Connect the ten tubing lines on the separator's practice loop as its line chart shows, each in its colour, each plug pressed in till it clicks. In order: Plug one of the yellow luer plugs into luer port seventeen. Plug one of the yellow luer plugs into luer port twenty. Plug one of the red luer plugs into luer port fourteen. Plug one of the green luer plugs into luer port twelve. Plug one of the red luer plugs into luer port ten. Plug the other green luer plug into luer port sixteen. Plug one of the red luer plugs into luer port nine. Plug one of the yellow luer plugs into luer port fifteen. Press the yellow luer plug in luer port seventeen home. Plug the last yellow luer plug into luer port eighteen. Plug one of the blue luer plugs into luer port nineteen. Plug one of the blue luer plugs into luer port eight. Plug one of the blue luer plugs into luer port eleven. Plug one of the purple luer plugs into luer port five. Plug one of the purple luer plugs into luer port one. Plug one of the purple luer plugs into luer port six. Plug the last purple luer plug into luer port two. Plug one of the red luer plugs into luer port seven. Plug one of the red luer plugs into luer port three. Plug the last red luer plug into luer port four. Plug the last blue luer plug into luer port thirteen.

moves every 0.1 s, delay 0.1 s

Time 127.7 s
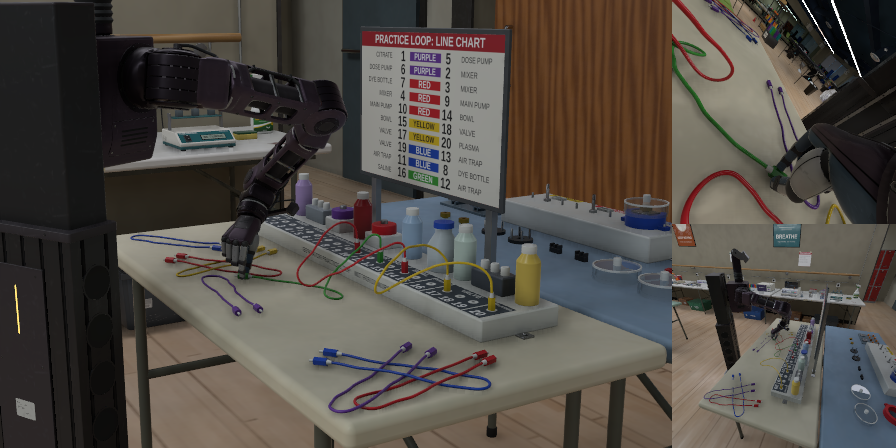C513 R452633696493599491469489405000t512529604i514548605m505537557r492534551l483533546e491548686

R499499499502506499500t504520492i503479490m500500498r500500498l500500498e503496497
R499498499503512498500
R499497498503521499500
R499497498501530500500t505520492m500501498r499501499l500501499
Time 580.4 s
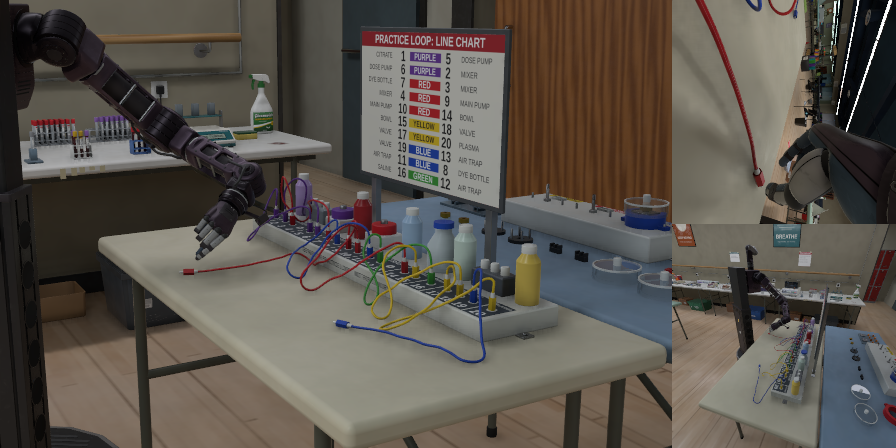C513 R428626706433573487514495401014t513521604i513557605m505536562r492534555l482532550e400568769

R489511497497501500500e500501498
R488514497496503500500e499504496
R491517498496502500500e498508491
R495518499498502500500
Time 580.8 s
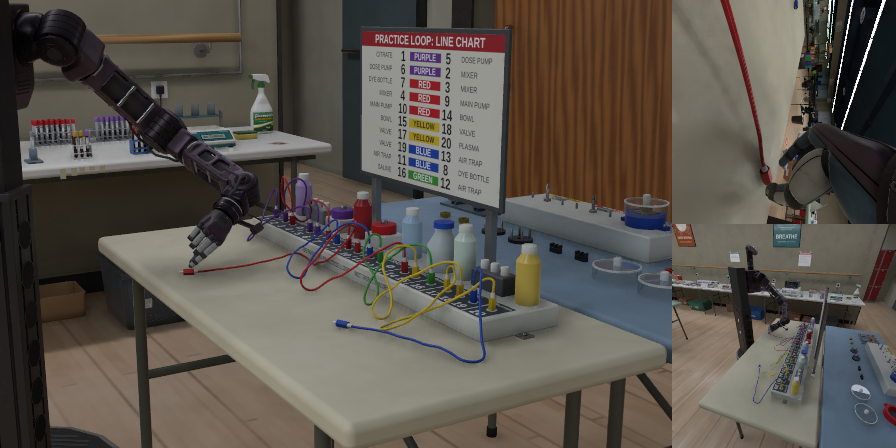C513 R424630705433572486511491401014t513521604i513557605m505536562r492534555l482532550e400569769

R498513500499501500500
R499508500
hold
Rt506499501
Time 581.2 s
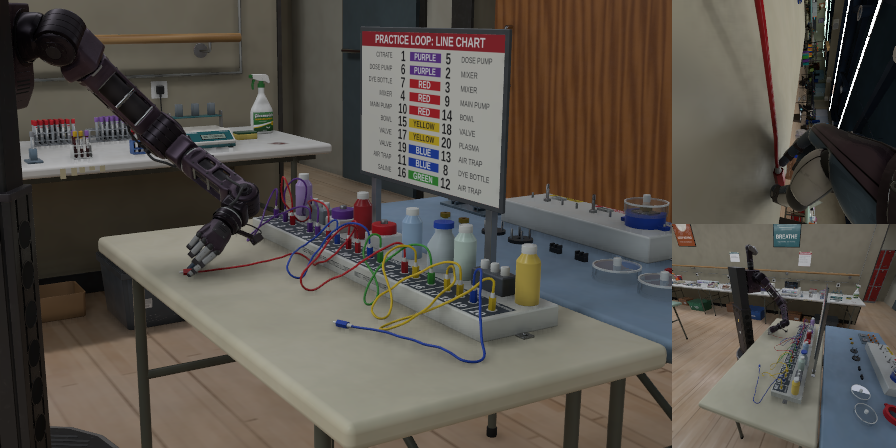C513 R424634705432572485510490401013t507522604i512557605m505536562r492534555l482532550e400571765

Rt508499501
Rt509499501
Rt510499501
Rt507504501i501495500
Rt506504501
Ri501494500
Rt505506500i501492499
Rt505507500i501492499
Rt505507500i501491499
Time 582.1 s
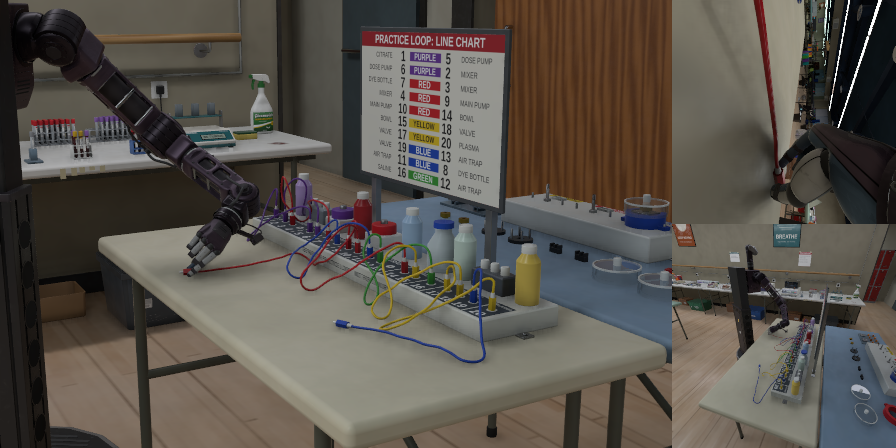C513 R424634705432572485510490401010t507523605i512556606m505536562r492534555l482532550e400571765

Rt505506500
Rt504506500i501491499
Rt504506500i501490499
Rt504502500
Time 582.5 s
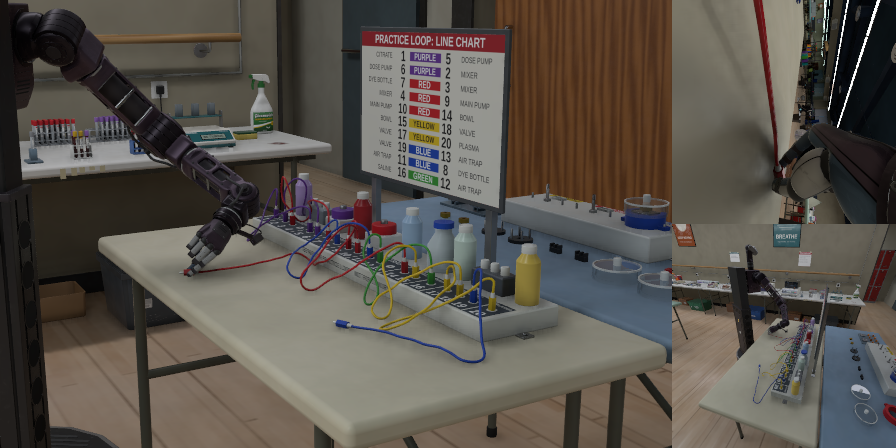C513 R424634704432572485510489401003t508529605i512554607m505536562r492534555l482532550e400572765

Rt505508497i503486495m500500499r500500499
Rt506515494i504480492m500500497r500500497l501501498
Rt506520492i505475489
Rt504518493m500500497
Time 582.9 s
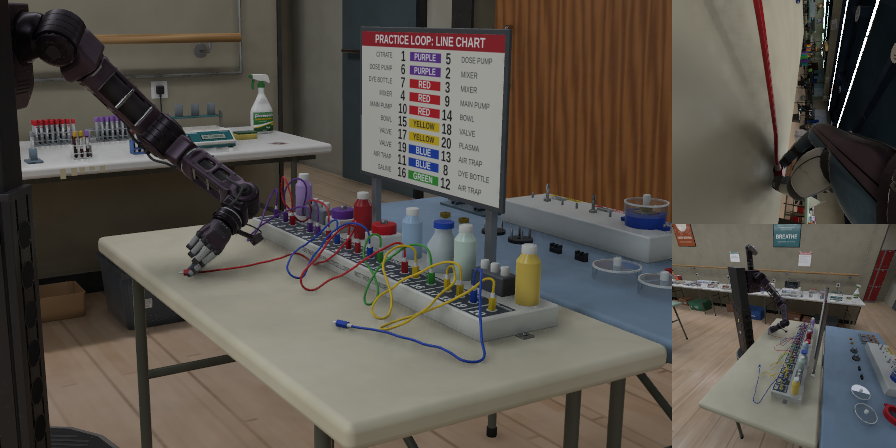C513 R424634704432572485510489401000t510532604i513552607m505536561r492534554l482533549e400572765

Rm500500497r500500498l500500498
Rr500500498
Rm500500497r500500498l500500498
hold
Rm500500497r500500498l500501498
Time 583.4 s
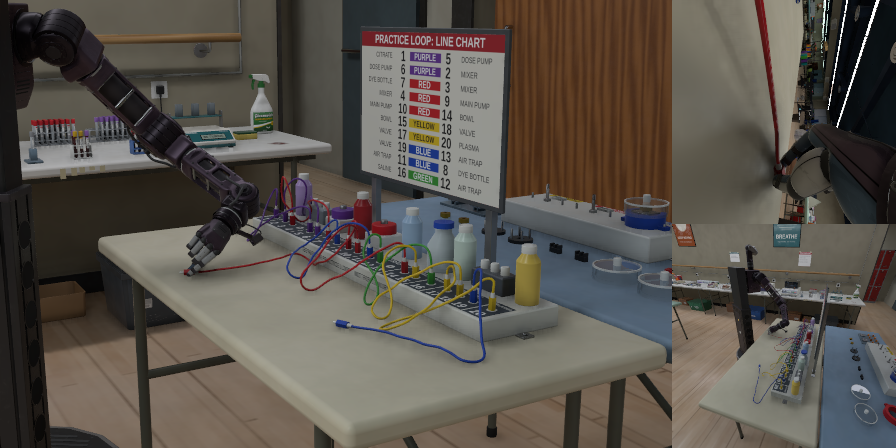C513 R424634704432572485510489401000t510533604i513552607m506537556r492534551l482533546e400572765

R498504503
R498499503
R499492504m500501499r500501498l500501498
R500475505502499497500
R502458507503498494500t502516494i504480492m500501499
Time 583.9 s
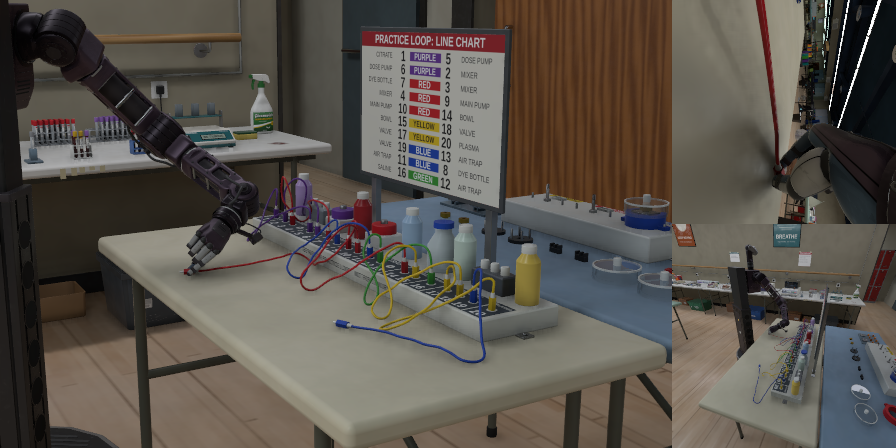C513 R424633705432572485510490401000t510532604i513550606m506537554r492534549l482534544e399571766

R503449512505496489500t501514495i503482493r499501499e498471541
R506447516506495485500t502517493i504480492e497465542
R508448521508493481500t503519492i504479491r499501500e495460542
R510452524509492479500t503520492i504478491r500501500
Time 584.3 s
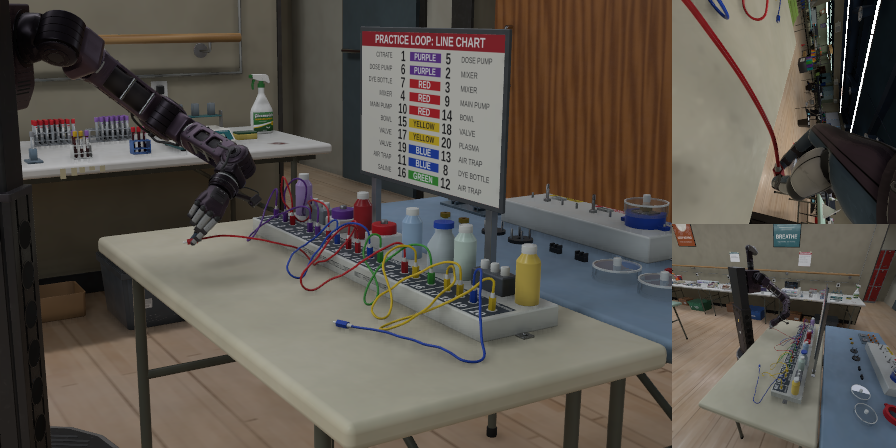C513 R426616709444582487514494401000t510531604i513550606m506538553r491535547l482535543e398561781

R513456528510492477500
R516461530510492476500
R518467532510491475500
R520472533511491475500
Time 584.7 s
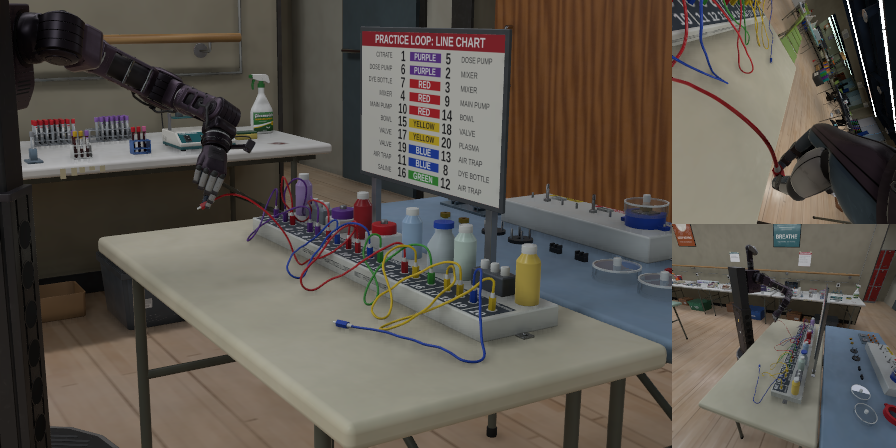C513 R432599720472596495524502403000t509531604i514549606m506538553r492536547l482535543e394545795

R522477535511491474500
R524481534511491474500t504518493i503481492
R526486535511491474500t504516494i502483493
R529490535512491474500t504518493i504481492
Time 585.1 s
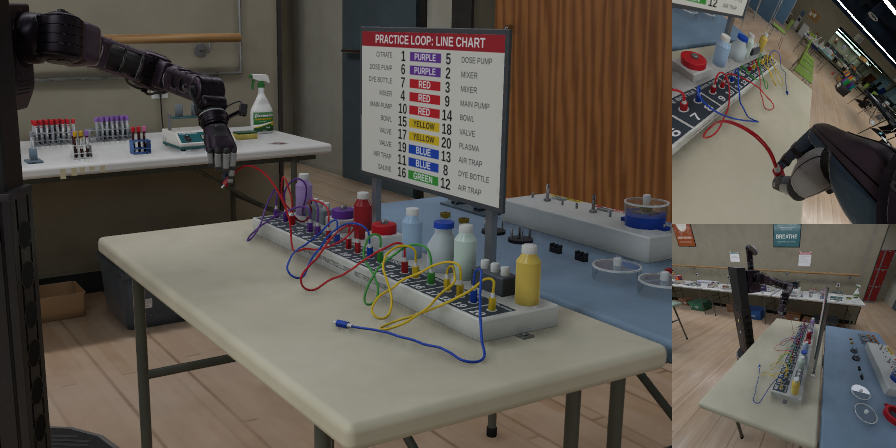C513 R442589734506600508537505407000t509531604i513549606m506538553r492536547l482535543e386537802

R531496534511491475500t504521492i504479491
R534500534511491476500
R535505534510492477500t504520492
R536510533510493478500
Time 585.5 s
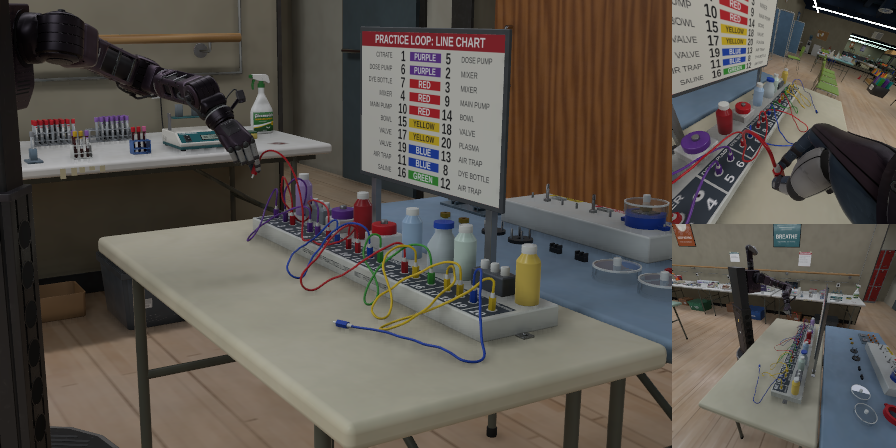C513 R456587748536590525550504413000t509531604i513549606m506538553r492536547l482535543e379541804

R536516532509493480500
R535519530508494484500
R530519525505496489500
R523517519503498494500
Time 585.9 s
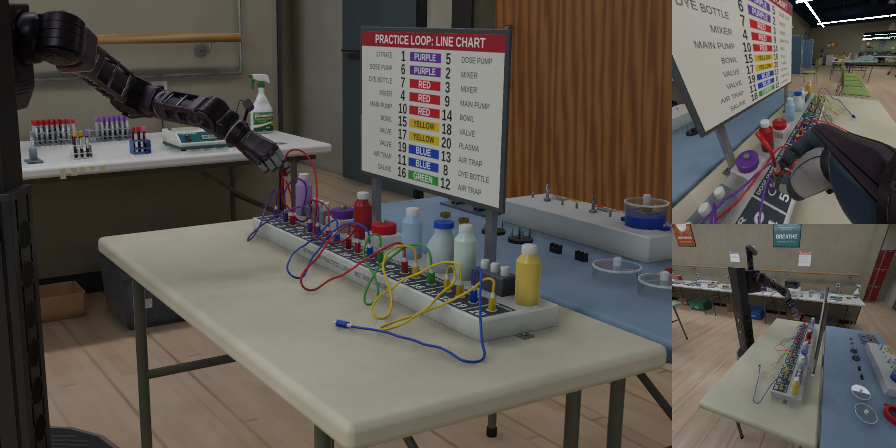C513 R471591762555574539558500419000t509531604i514549606m506538553r492536547l482535543e377553799

R513512510
R507507505
Rt503515494i502485494
Rt502510497i501490497
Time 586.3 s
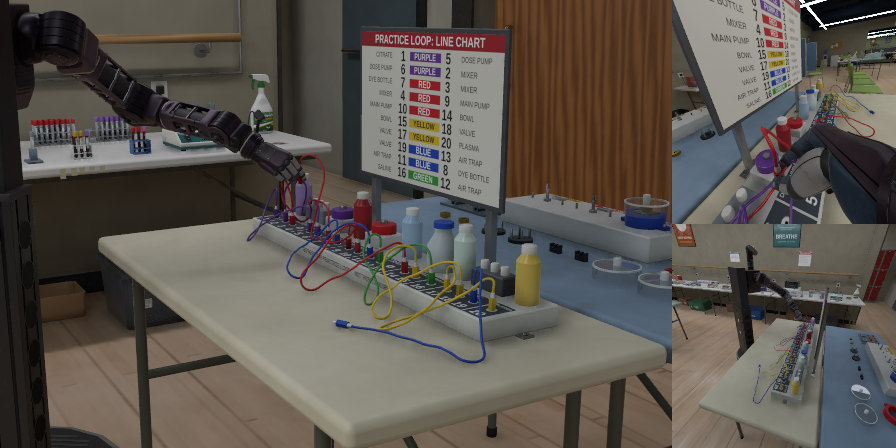C513 R478596767558570542560499420000t509531604i514549606m506538553r492536547l482535543e379556797

hold
Rt503511497
Ri502489496
hold
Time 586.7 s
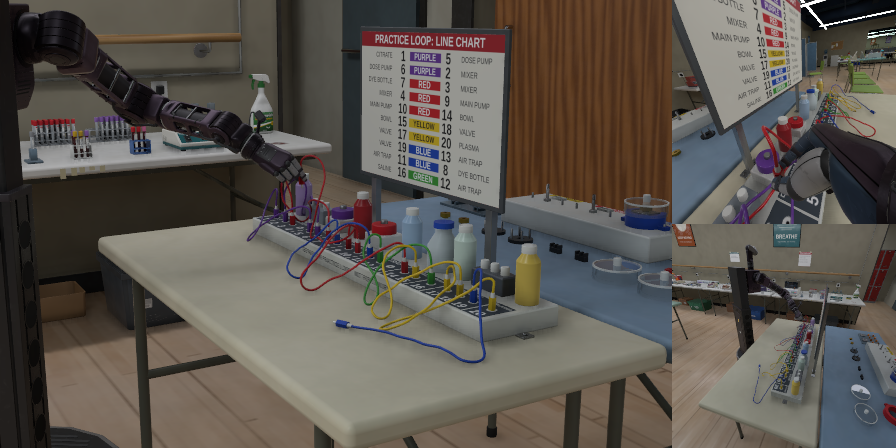C513 R478596767558570542560499420001t510530605i513550606m506538553r492536547l482535543e379556797

hold
R499499499
hold
Rt501512496
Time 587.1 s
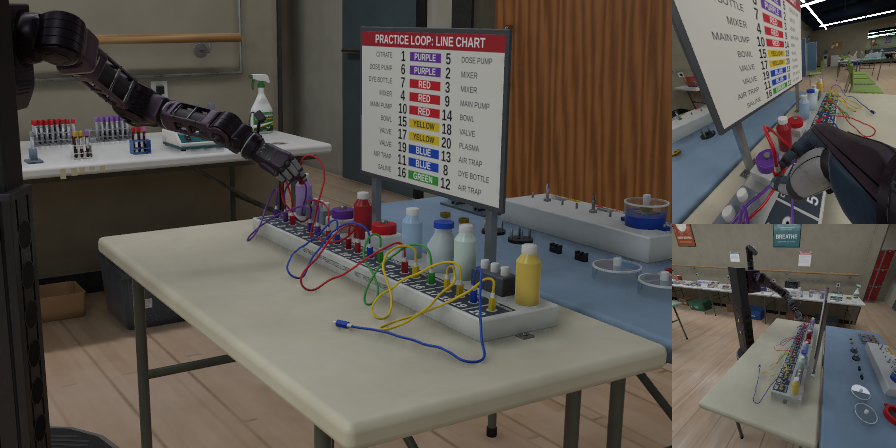C513 R478596767558570542560499420001t511530605i513549606m506538553r492536547l482535543e379556797

hold
hold
R499502500
R499505501
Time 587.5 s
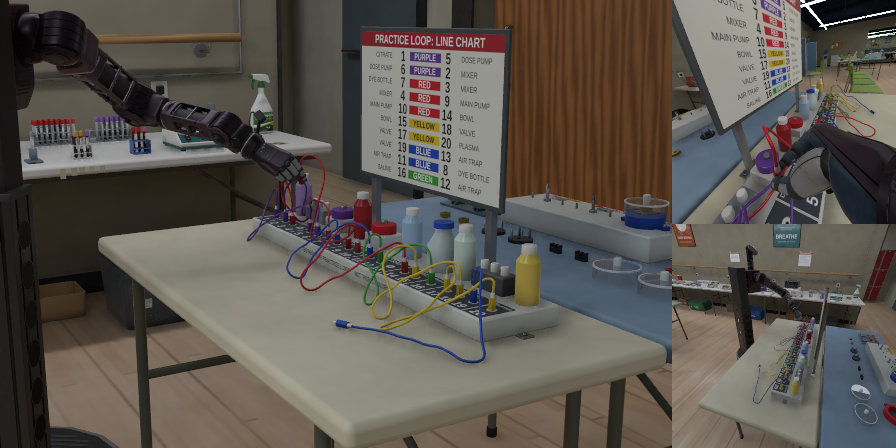C513 R478596767558570542560499420001t510530605i513549606m506538553r492536547l482535543e379556797

R500512501
R501518502
R501522502
R500523502
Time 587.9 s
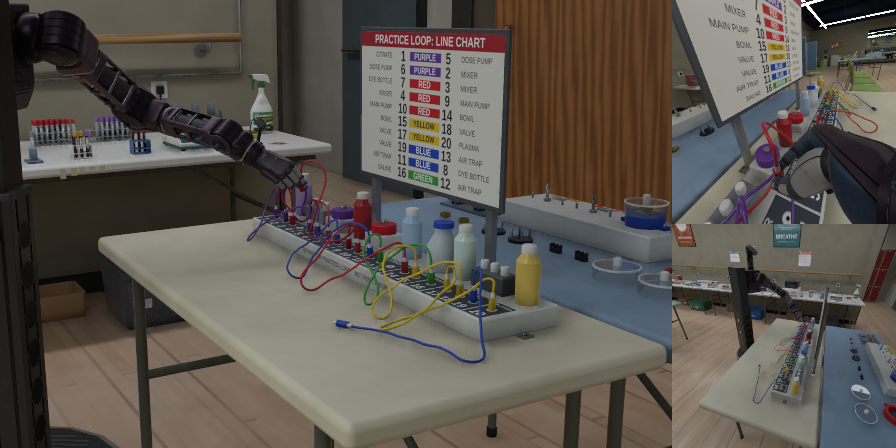C513 R479602768558570542560499420001t510530605i513549606m506538553r492536547l482535543e379558795

R498524500499500501500
R497524498
R494522495
R491519492
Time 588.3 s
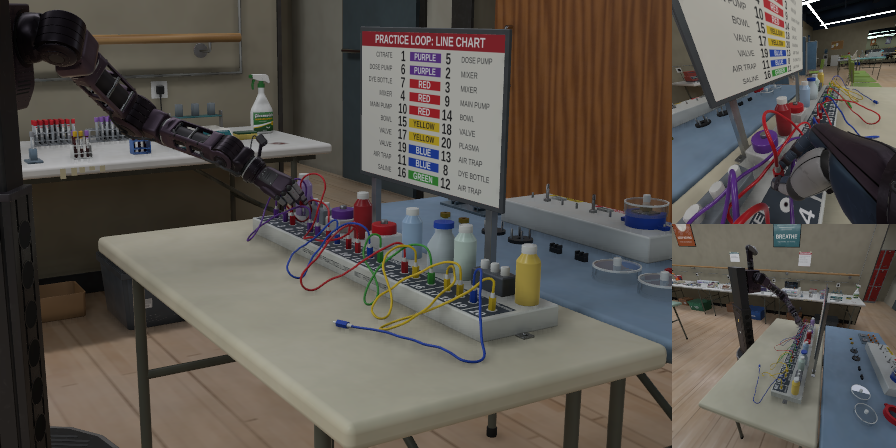C513 R478611768557571541560499420001t510530605i513549606m506538553r492536547l482535543e379563792

R489513491t504510497i502488496
R489508492
R492504494
R496501497
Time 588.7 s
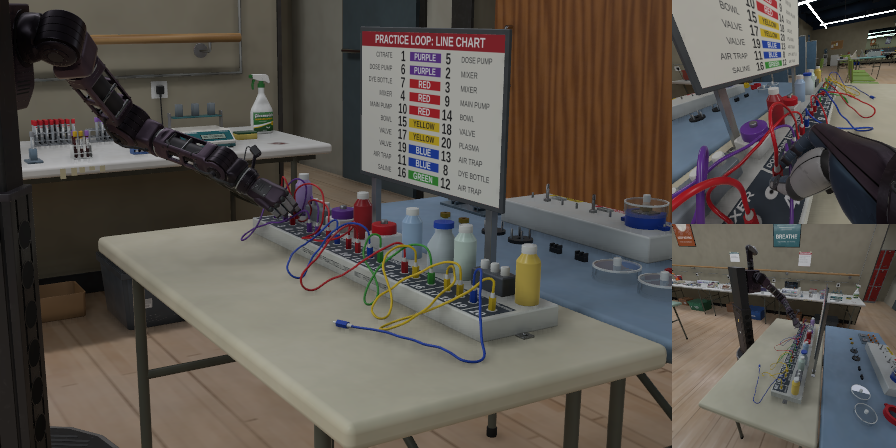C513 R475616765557571541560499420002t512529605i514549606m506538553r492536547l482535543e375568789

R498500499
hold
hold
R501500501500500501500
R502501503500500502500
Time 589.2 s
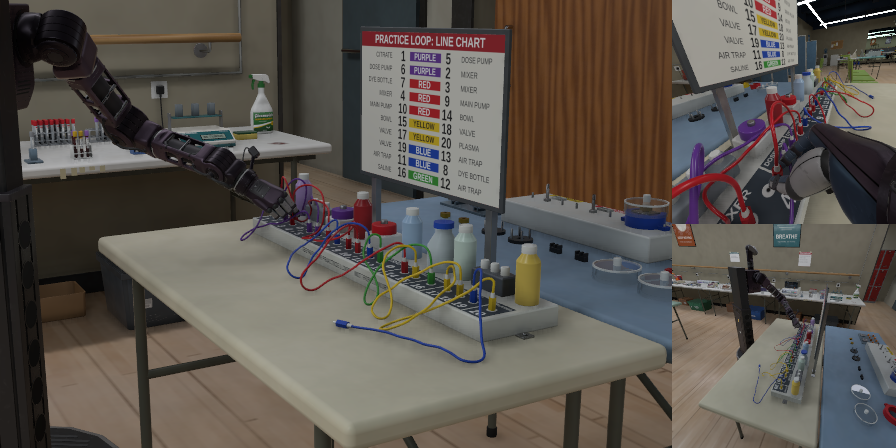C513 R474617764557571541560499420002t513529605i514549606m506538553r492536547l482535543e374569788

R504503506499500504500
R505505507499500505500
R505505506499501504500
R503504504
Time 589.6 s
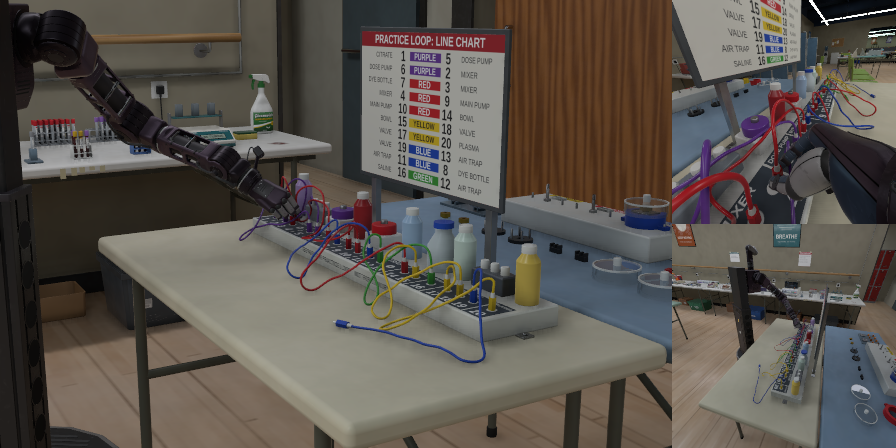C513 R476618766554574541560500420002t513529605i514549606m506538553r492536547l482535543e378565790

R500502501500500501500
hold
hold
hold
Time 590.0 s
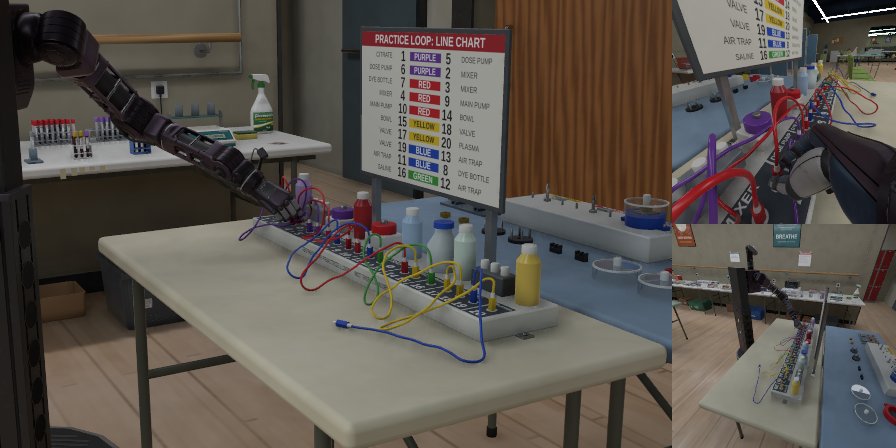C513 R476619767553575540559501420002t513529605i514549606m506538553r492536547l482535543e380564790

R500500500500500499500
R500501500
R500502500500500499500
R499503500
R499504500
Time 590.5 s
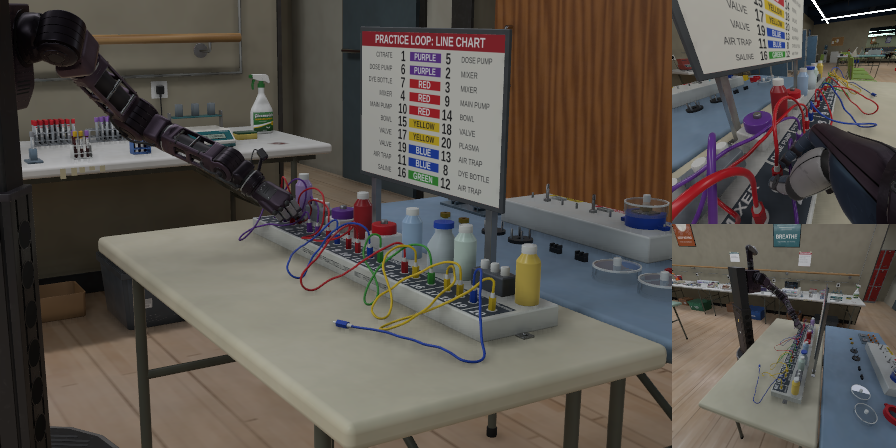C513 R477620767553574540559501420002t513529605i514549606m506538553r492536547l482535543e380564790

R499504500
R499504500t500512496i501488496
R499504500t500514495i501486495
Rt500516494i502485494
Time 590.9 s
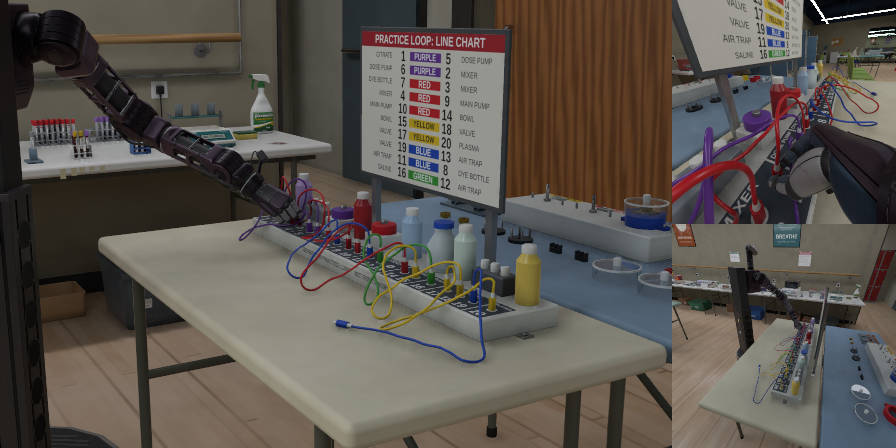C513 R477621767554574540559501419002t514529605i514548606m506538553r492536547l482535543e380565789

Rt500518493i503483493
R500503501t501520493i504481492
Rt501521492i504479491
hold
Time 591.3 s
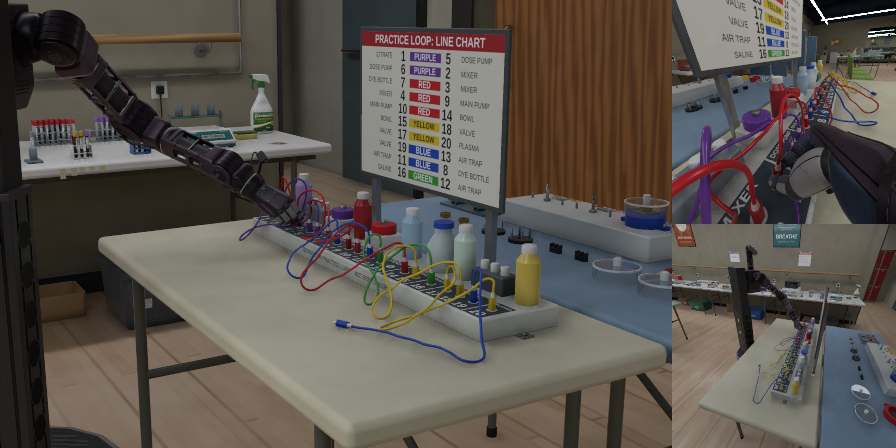C513 R477621767554574540559500419001t514530605i513548606m506538553r492536547l482535543e380565789

Rt501521491
hold
hold
R499502501
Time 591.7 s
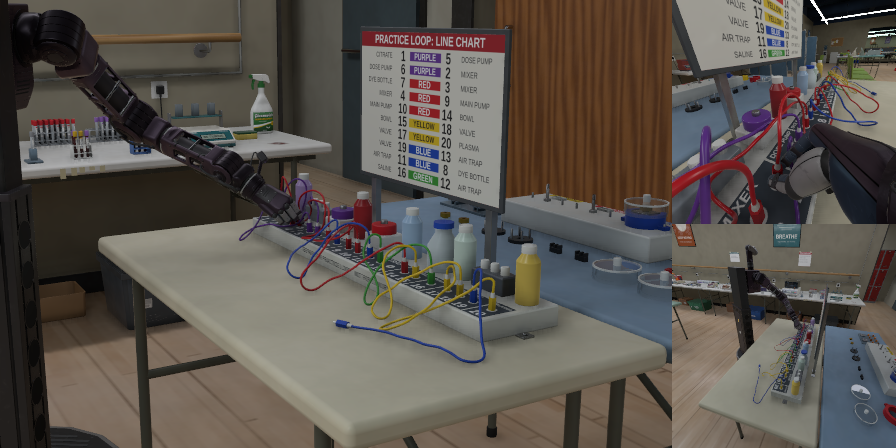C513 R477621767554574540559500419001t515530605i513548606m506538553r492536547l482535543e380565789

R499501501499500500500
R499500502498500501500
R500500502497500501500
R500500502497500501500
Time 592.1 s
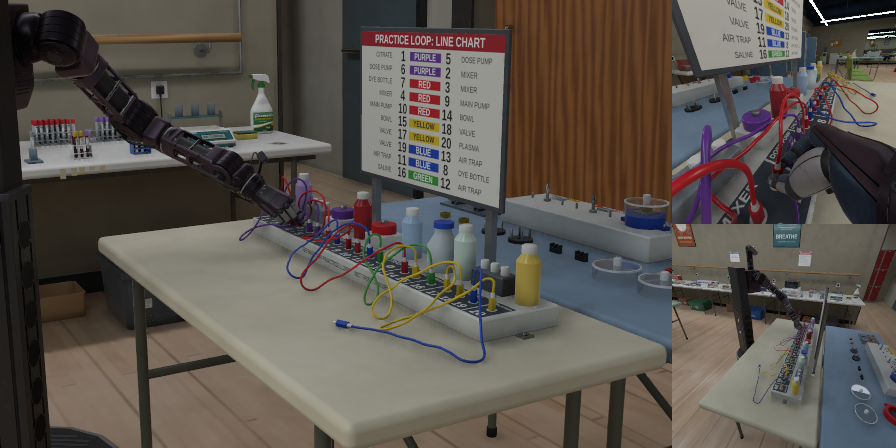C513 R477621767554575539559499419000t515530605i513549606m506538553r492536547l482535543e380565789

R499501502497499501500
hold
R500502501
R500503501
